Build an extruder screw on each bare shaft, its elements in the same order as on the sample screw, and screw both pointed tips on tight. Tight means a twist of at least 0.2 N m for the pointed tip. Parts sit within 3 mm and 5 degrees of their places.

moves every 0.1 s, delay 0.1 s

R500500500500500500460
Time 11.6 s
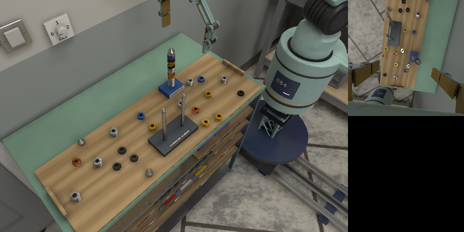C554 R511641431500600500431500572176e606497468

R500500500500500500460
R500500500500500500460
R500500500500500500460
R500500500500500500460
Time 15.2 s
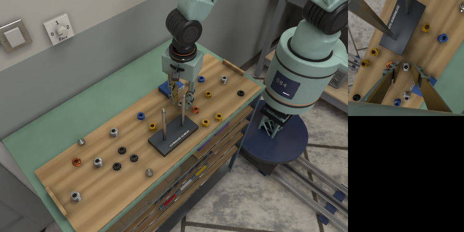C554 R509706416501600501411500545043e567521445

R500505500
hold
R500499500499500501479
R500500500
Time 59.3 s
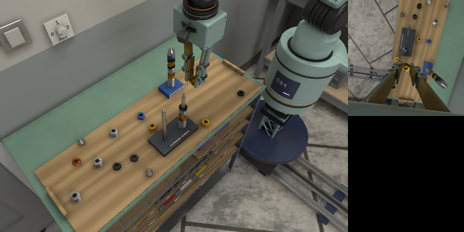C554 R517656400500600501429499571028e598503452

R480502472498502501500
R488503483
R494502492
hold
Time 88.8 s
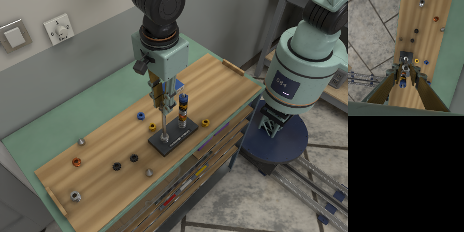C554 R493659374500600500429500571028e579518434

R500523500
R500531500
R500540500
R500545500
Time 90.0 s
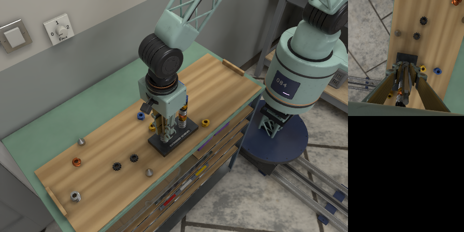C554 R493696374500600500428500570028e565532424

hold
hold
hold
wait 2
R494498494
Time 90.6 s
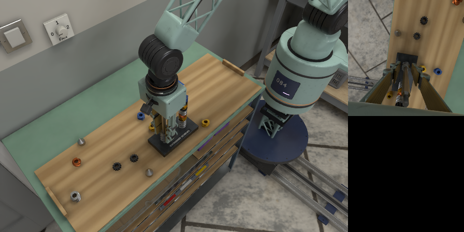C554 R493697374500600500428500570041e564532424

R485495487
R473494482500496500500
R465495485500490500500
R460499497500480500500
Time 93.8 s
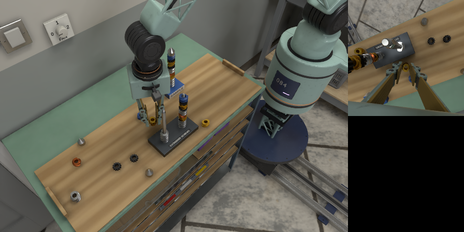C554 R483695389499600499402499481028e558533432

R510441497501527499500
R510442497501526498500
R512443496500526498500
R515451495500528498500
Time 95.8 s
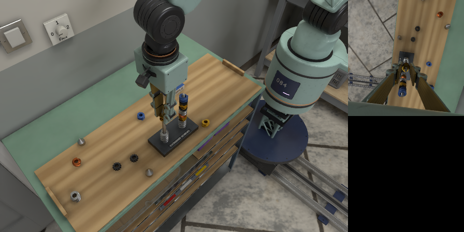C554 R493672374500600500430500572028e575522431

R500541500
R500532500
R500522500
R501515501500499501514
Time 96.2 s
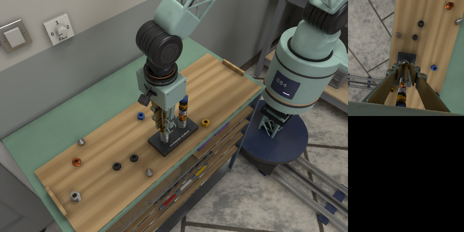C554 R493688374500600500430500571028e568528426

hold
R500501500
hold
hold
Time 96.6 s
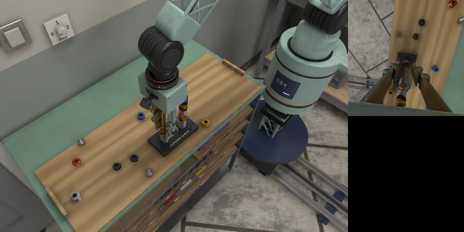C554 R494691374500600500429500570042e567529425

hold
R492497492
R481495483
R467496476500499499500
R455498475500497500500
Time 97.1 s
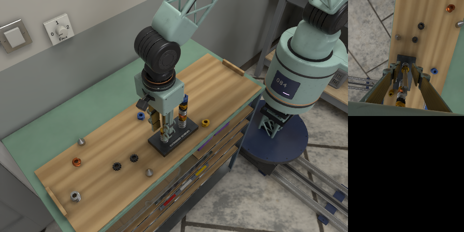C554 R490689371500600500429500570042e565531424

R446503480500495500500
R444507486499493501500
R442511489498492501500
R442510490499492502500
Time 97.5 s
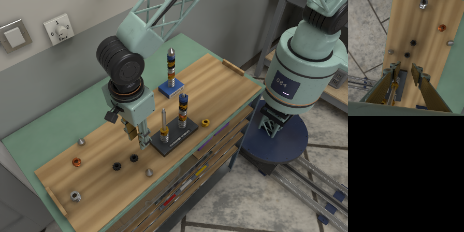C554 R469690362501600501424500565042e553546418

R441511490499493502500
R442510489499493502500
R443511490499493502500
R446511491499493503500
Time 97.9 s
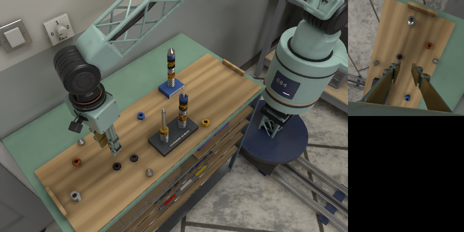C554 R445693358502600501418501557042e537566415

R451509491498494503500
R458508492499495502500
R464507493499496502500
R472507495499496502500
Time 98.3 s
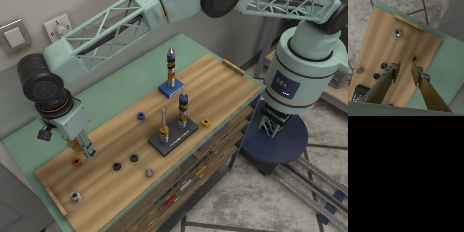C554 R425696354502600501413501549042e524591412

R482504497
R491502498
hold
hold
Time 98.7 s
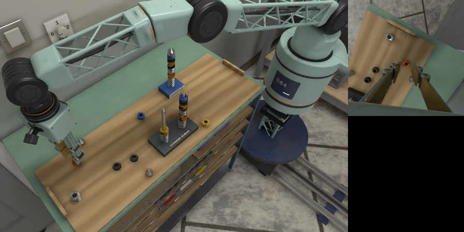C554 R417698353501600500411501546042e519607411

R500512500
R500525500
R500529500
R500519500
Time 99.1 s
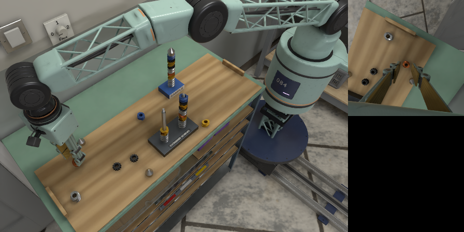C554 R417703353501600500411501546042e519607411

R500509500
hold
hold
R500499500500500501479
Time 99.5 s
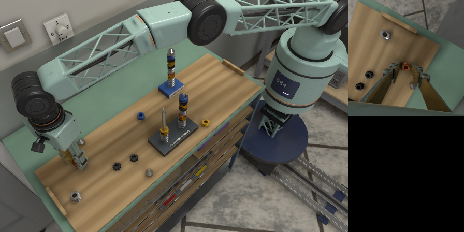C554 R417709353500600500411500546042e518608410

R500500500
hold
hold
hold
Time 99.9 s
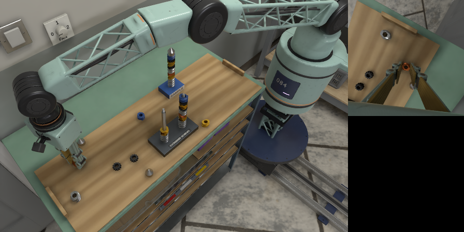C554 R417708353500600500411500546028e519607410

hold
R500498500500500500492
R501489500
R503479501
R512471503500501500500
R522469506500503499500
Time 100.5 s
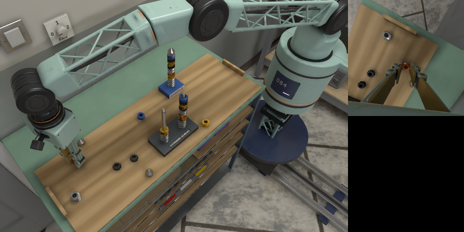C554 R417704353499600500411499546028e520604411

R529466508500505500500
R533466509500505499500
R537466510501505499500
R540466511501505498500
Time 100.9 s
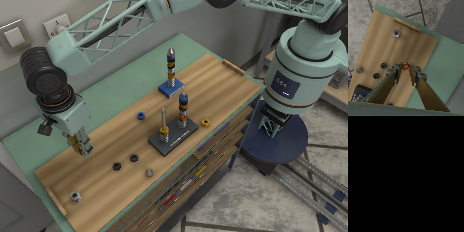C554 R429691356498600499414499551028e529579414

R543466512501506498500
R545468513501505498500
R546470513501505497500
R546470512501505497500
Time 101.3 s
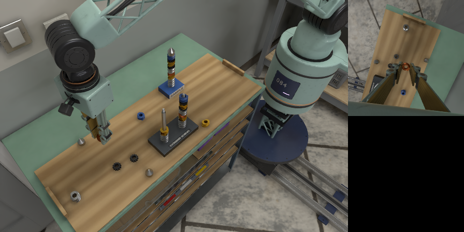C554 R446677361498600499418499558028e544554420

R546470512501505497500
R546470512502505497500
R546471513502506497500
R546474513501506497500
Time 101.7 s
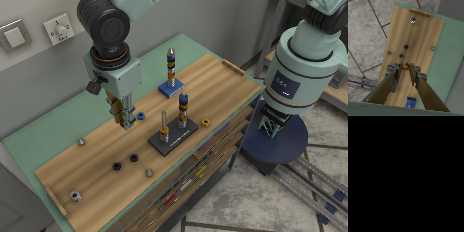C554 R466665366498600499423499564028e559535426

R547478513501505498500
R544487512501505498500
R538495510501504497500
R526500507501503497500
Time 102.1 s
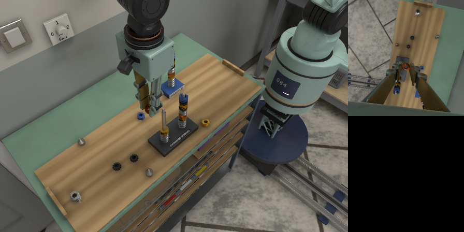C554 R486656372497600499429499570028e575520433

R516501504
R507502501
hold
hold
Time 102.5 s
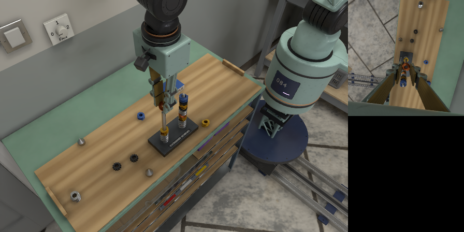C554 R494657374499600500431500572028e580517435

hold
R500506501500499500500
R500512501
R499516500500499500500
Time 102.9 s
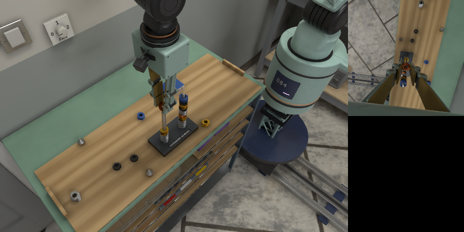C554 R494657374500600500430500571028e579518434

R499517500
R500523500
R500529500500499501500
R500535500
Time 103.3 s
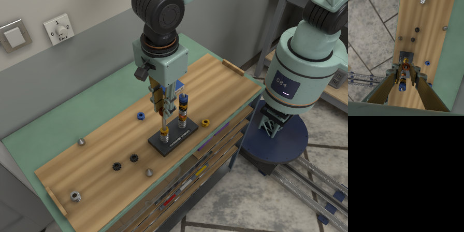C554 R493665374500600500429500571028e576520432

R500538500500499500500
R500536500500499500500
R500528500
R500518500499499501500
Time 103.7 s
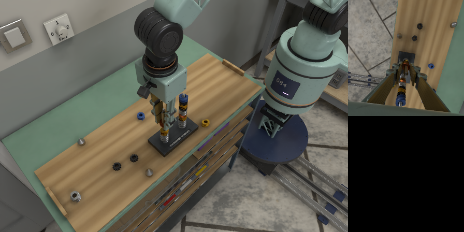C554 R493681374501600501428500570028e570526428

R500512500499499501514
hold
R500502500
hold
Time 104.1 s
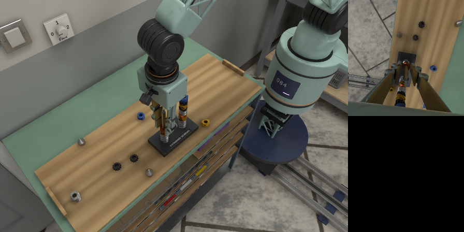C554 R494686374500600500428500569041e569527427

hold
hold
R493498492
R484496483
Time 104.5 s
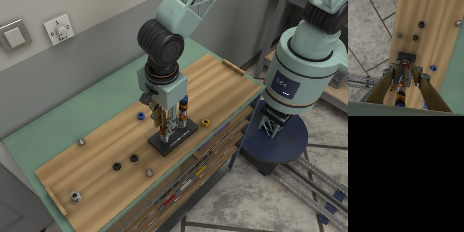C554 R493686374500600500428500569042e569527427

R473496472
R465496466
R458500463
R456505465498501502500
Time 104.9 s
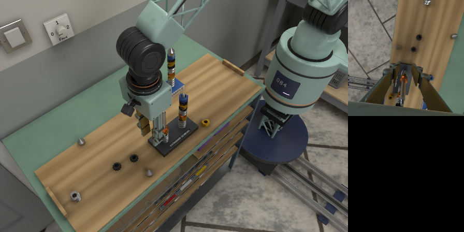C554 R481684362500600500428500569042e563535421

R455510468497502503500
R454512469
R453513469497501504500
R453513468497501504500
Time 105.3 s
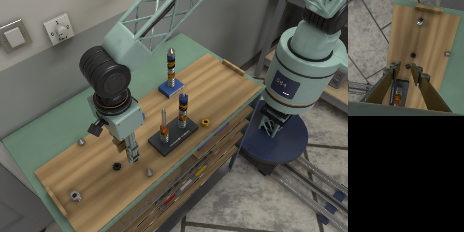C554 R462688348500600499429500570042e551551412

R454512469496502504500
R454514469496502504500
R455512470
R456511471497501505500
